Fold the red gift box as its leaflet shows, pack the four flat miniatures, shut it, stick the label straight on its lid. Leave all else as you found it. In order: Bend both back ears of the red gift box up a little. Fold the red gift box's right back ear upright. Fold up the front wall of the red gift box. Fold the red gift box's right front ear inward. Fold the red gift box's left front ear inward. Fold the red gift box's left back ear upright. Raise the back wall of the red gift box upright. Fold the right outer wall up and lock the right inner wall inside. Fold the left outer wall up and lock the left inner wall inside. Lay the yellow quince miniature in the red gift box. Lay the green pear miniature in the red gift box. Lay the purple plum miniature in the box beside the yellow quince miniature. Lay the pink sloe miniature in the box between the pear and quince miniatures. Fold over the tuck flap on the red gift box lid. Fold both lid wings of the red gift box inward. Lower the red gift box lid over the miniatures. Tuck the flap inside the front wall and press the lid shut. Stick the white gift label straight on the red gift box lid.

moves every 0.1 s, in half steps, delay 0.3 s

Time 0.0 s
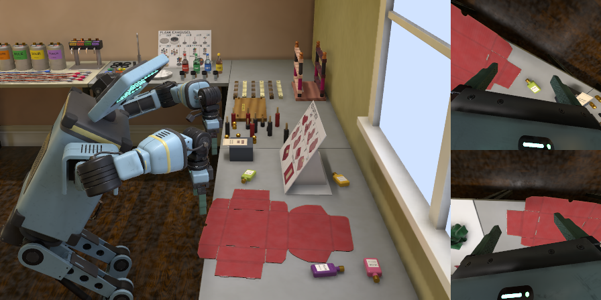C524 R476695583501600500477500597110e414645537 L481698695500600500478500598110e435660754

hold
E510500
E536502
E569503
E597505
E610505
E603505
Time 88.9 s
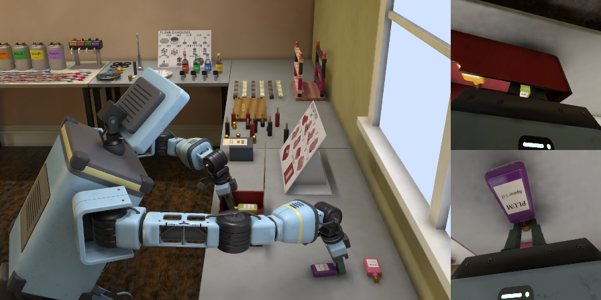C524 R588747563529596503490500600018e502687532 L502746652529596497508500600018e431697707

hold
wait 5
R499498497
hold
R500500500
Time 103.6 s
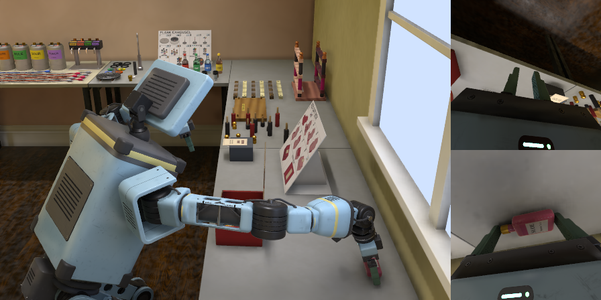C524 R612746560529596498507500600110e526679534 L459714727529596504486500599028e374683749

R500500500500500500490
R500500500500500500490
R500500500500500500490
hold
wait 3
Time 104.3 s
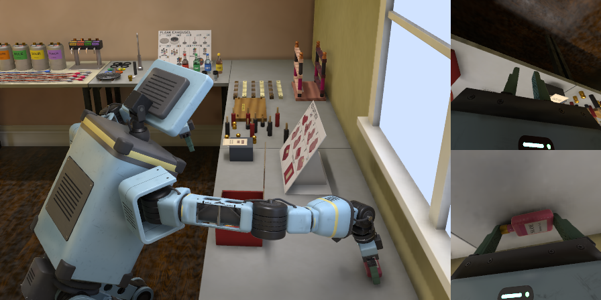C524 R612746560529596498507500600102e526679534 L459714727529596504486500599028e374683749

R492470501
R479440503
R455428510499490504500e481464461 Le500500500
R436434517498480509500e478464458
R425446524497474513500e479476462
R421460526496470515500
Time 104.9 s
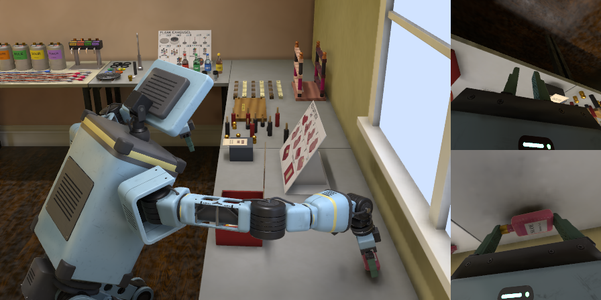C524 R607736561528596498504501600102e524674528 L459714727529596504486500599028e374683749

R422464528496468515500
R420466527497468516500
R420464527497468516500
R419464526496468517500
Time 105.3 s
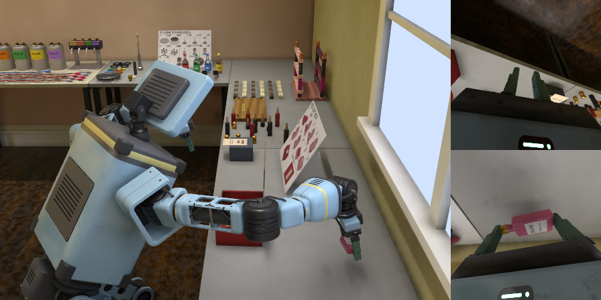C524 R593727566521598500485503599102e520671521 L459714727529596504486500599028e374684749

R420464527496468515500
R420466527496468515500e494484495
R431468523496472515500
R443474518497478513500
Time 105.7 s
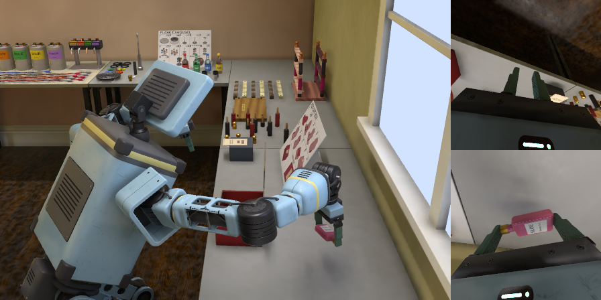C524 R573718573508600501459502591102e517669516 L459714727529596504486500599028e374684749

R467488512499488507500
R489496504500496503500
hold
hold
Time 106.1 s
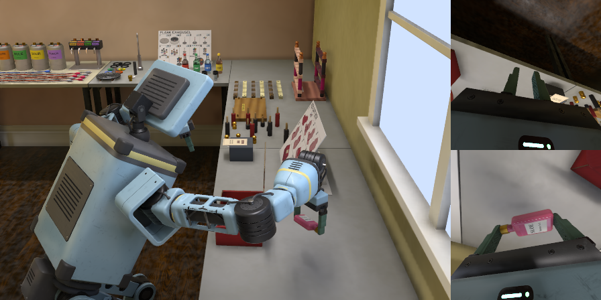C524 R561712577501600500445500583102e516667516 L459714727529596504486500599028e374684749

B500500499
B499503494
B497508485
B495514473
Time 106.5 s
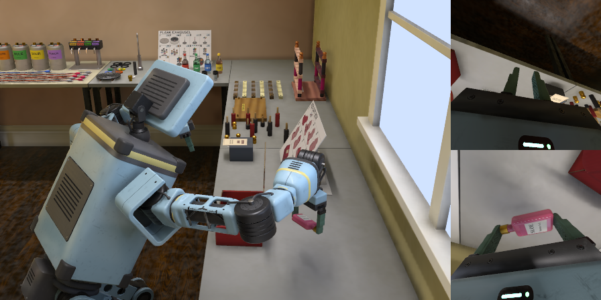C524 R561712577500600500444500583102e516667516 L459714727529596504486500599028e374684749

B494519462
B493524454
B491528446
B490531439
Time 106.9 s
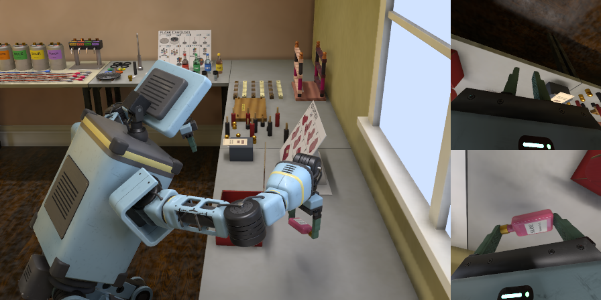C524 R555712570500600500449500586102e509667512 L463714726529596502492500600028e378684752

B490534434
B490536431
B490536431
B490535431
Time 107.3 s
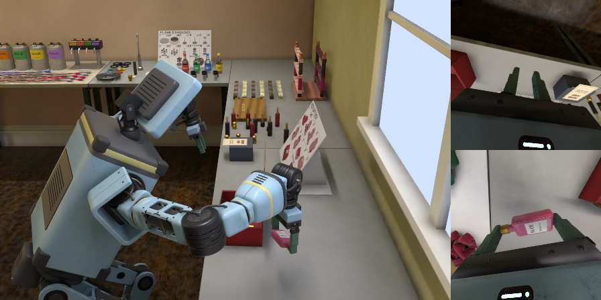C524 R537712551500600500465500594102e483667503 L473714721529596497510500600028e393684761

B491533434
B491532438
B492529445
B493525451
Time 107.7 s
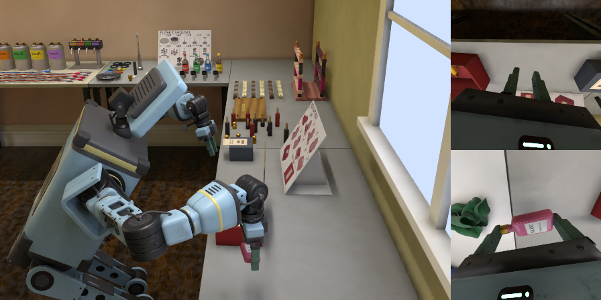C524 R511712534500600500486500599102e448667498 L485714713527596491530500595028e415684770

B494520460
B495515471
B497509482
B499503492
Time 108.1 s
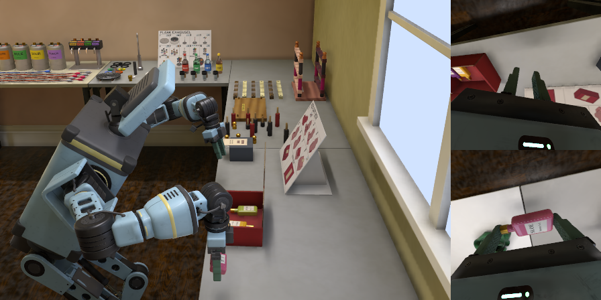C524 R489712525500600500502500600102e419667500 L492714706526596486546500589028e434684773

hold
hold
hold
hold
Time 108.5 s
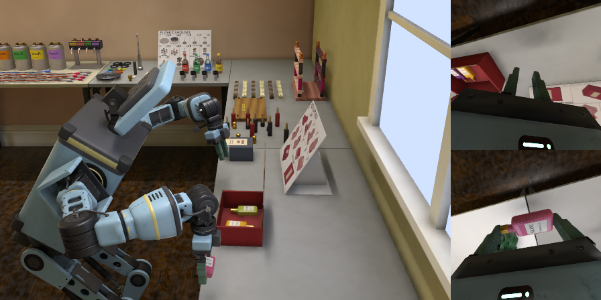C524 R482712522500600500507500600102e409667501 L494714703525596485550500587028e441684773

hold
hold
R493502534502490498500
R486504570504478496500
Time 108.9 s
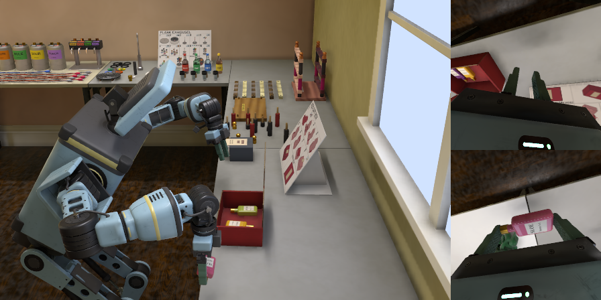C524 R482712522500600500507500600102e409667501 L494714703525596485550500587028e441684773

R483504592504472496500
R481504601504468496500
R481506605506466494500e520486511
R481506605506468494500
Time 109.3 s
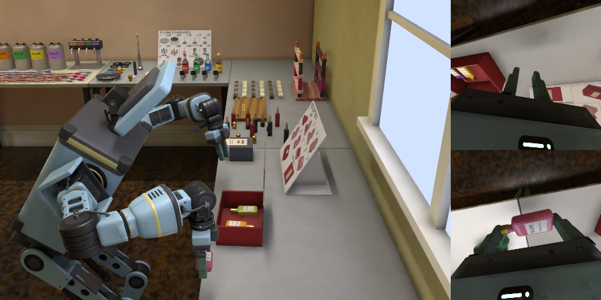C524 R480713535502600502493498600102e410667502 L494714703525596485550500587028e441684773

R479504605506468496500
R481506605506466496500
R487506606506466496500e547480527
R493506606506466494500e553478534
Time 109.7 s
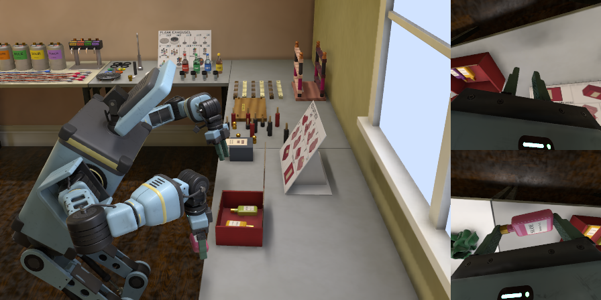C524 R476714556505600506471496596102e414665503 L494714703525596485550500587028e441684773

R501506602506464494500e559482540
R509506598506464494500e561486544
R519504595506464494500e562486552
R527506589506464494500
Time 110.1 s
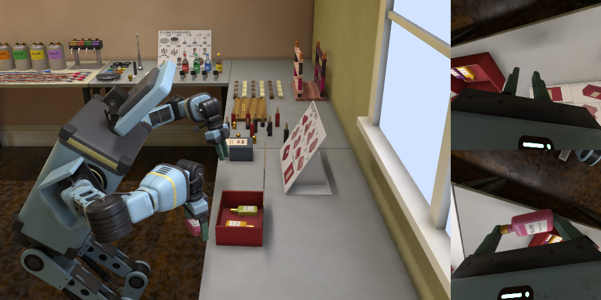C524 R474715579507599511447494585102e424661510 L494714703525596485550500587028e441684773

R535506585506464494500
R543506581506466494500
R552506580506464494500
R556504576506464494500e550506566
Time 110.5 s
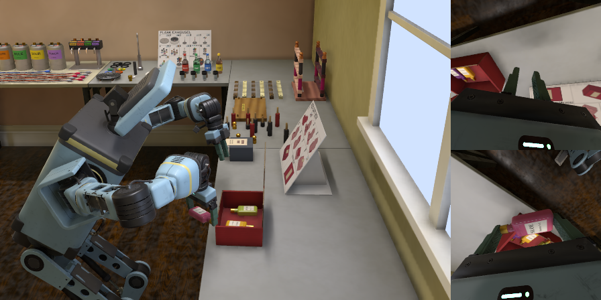C524 R479717600507598517425494566102e438658521 L494714703525596485550500587028e441684773

R560506572506466492500
R564506572506464492500
R564506572506464494500
R562506570504466494500
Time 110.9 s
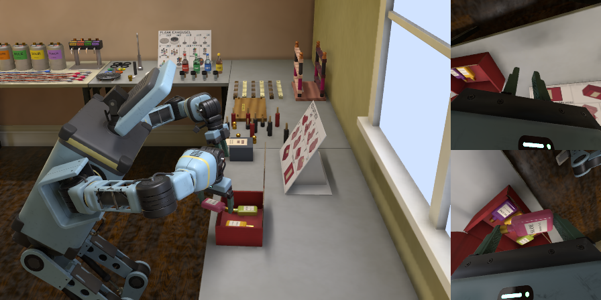C524 R490718617506597523410495543102e451660535 L494714703525596485550500587028e441684773

R556504562504470494500e530518571
R544502549504476494500e522512561
R525500527504486496500e511506532
R508500508
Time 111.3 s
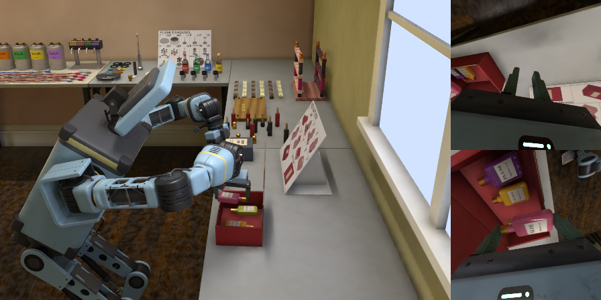C524 R504719633503596527401498517102e460666551 L494714703525596485550500587028e441684773

hold
hold
R508526498
R516552498
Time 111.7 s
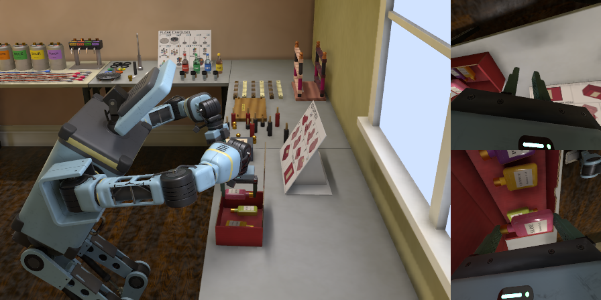C524 R509720638502595530400500508102e463667559 L494714703525596485550500587028e441683773

R514574500
R508580502e506540506
R502572500e504532504
R500552500
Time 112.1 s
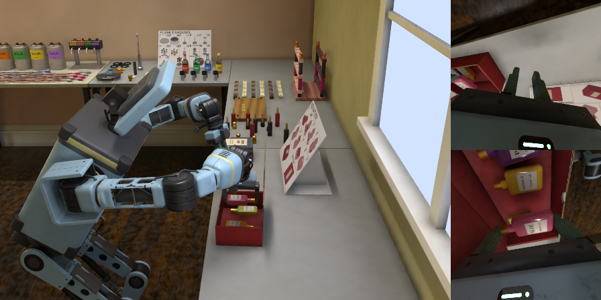C524 R511730638502596530400500508102e464673561 L494714703525596485550500587028e441683773

R498540500
R500534500
R500520500
hold
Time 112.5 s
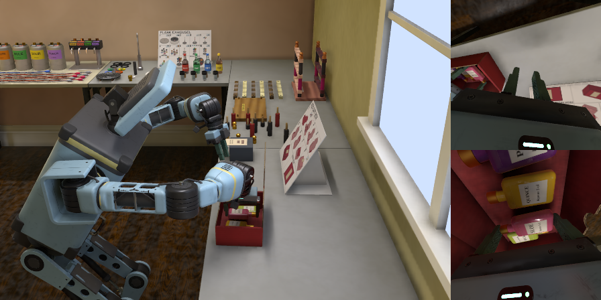C524 R512742638502596529400500509102e465678561 L494714703525596485550500587028e441684773

hold
R498502500500500500510 L506468494498490506512
L512434488494480512500
R500502498 L517412483492476516500
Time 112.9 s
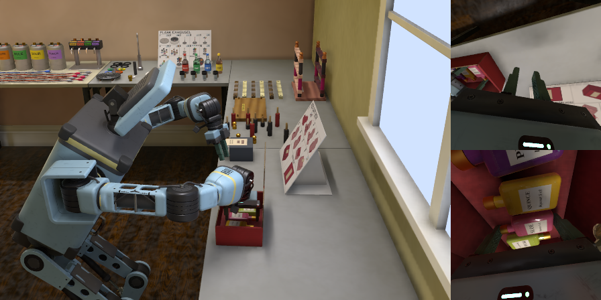C524 R512745638503596529400500509102e465681561 L494714703525596485550500587028e441684773

R502496498 L519404483489472518500
R500466500e500498498 L519402481489470520500e537442459
R500434500500500500460e498462498 L519410481491470520500e525426463
R500412500500500500460e496440498 L519422481491470518500e517428467
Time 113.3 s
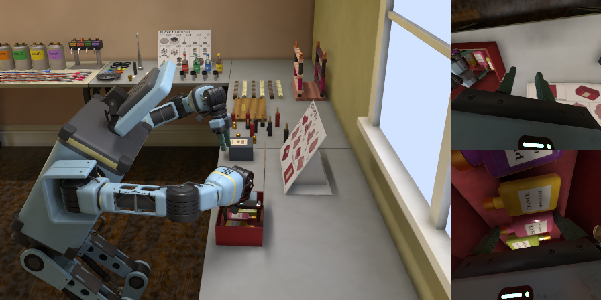C524 R512745638503596529400500509110e465681561 L498696700517597483533510594040e449677766

R498400502500502498460e494442498 L519436481489470518500e513442468
R492400506504508494460e490448488 L521448481489472518500e511448468
R490398512508514490460e487446482 L523458481489470518500e511458468
R494398514512520486460e483444479 L521470479489470518500
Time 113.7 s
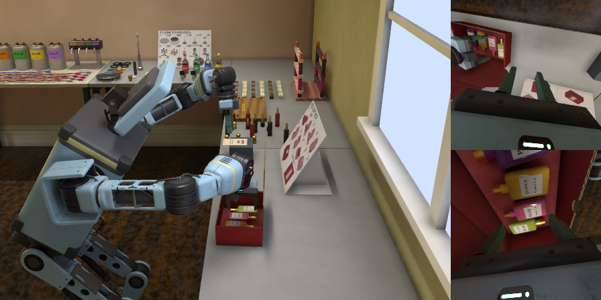C524 R511727638504595530400501509074e464671560 L502679695507597479508521597040e454662758

R504396514515522482460 L521478481489470520500
R516396512516524485469 L521488481491470520500
R524398509518524487500 L521494481491472518500
R530398507516522489500e486460502 L523498479489472518500
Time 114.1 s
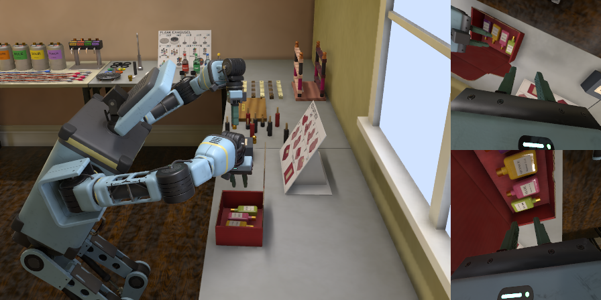C524 R510707641516592535403508521024e461662557 L506672691499596473486527595040e456656753

R534400507516518493500e488458512 L523500479489470518500
R540400507516516497500 L521500481489470518500
R546408503516516500500 L521500481489470518500
R564428500516516504500 L523502479491470520500
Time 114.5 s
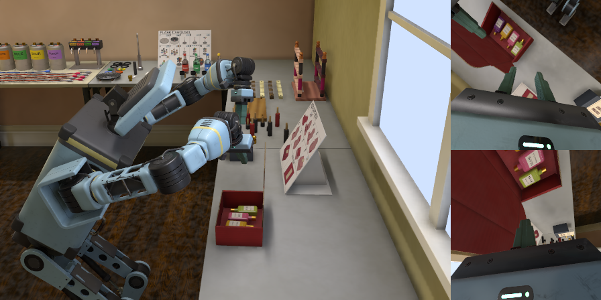C524 R515684643531585542409514539000e458653555 L511670687492593465461530587040e460655747

R578454496516514508500 L523504479491470520500
R572488492512510508500 L523506479489470518500
R558512492508506506500 L525508481489470518500
R532514493 L523510479489472518500
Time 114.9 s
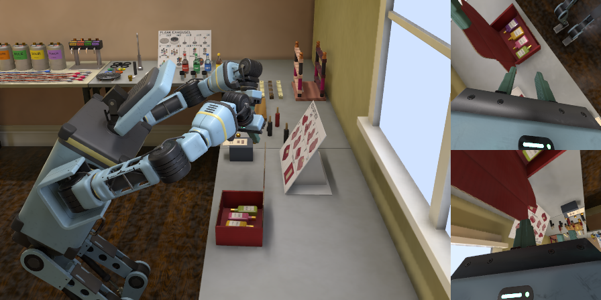C524 R527666643535580549414506551000e458648562 L516670682488589456438528573040e463656742

L523516479491472518500
L523522479491470518500
R500500500 L523526481489470518500
L525534481489470518500
